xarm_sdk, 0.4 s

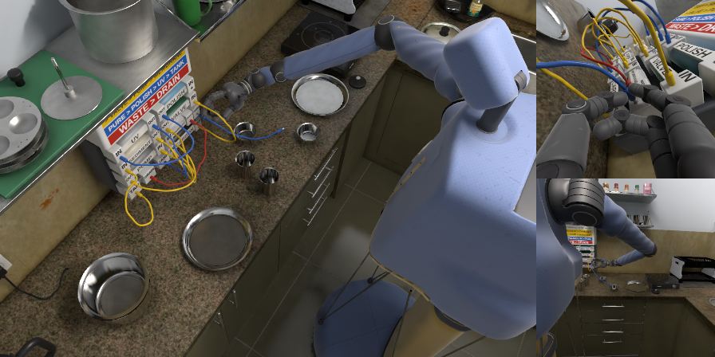R 926 -80 189, 27 96 -8, 57 -9 82, 0, tips 0 -8 170, 15 13 175, -15 -25 119. Base. Camera 107 768 1502, 30 -47 -83, -84 -54 0
arm.set_servo_cartesian([925.9, -79.8, 188.8, 95.7, -34.9, 161.1])
arm.set_gripper_position(0)
arm.move_thumb(0.0, -8.0, 169.7)
arm.move_index(15.2, 13.2, 175.5)
arm.move_middle(-15.2, -25.1, 119.0)
base.move(0.0, 0.0, 0.0)

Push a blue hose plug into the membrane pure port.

arm.set_servo_cartesian([932.1, -80.3, 189.5, 95.6, -34.3, 159.1])
arm.move_thumb(0.0, 4.1, 161.8)
arm.move_index(15.2, -3.8, 168.6)
arm.move_middle(-15.2, -25.7, 119.2)
base.move(0.0, -0.2, 0.0)
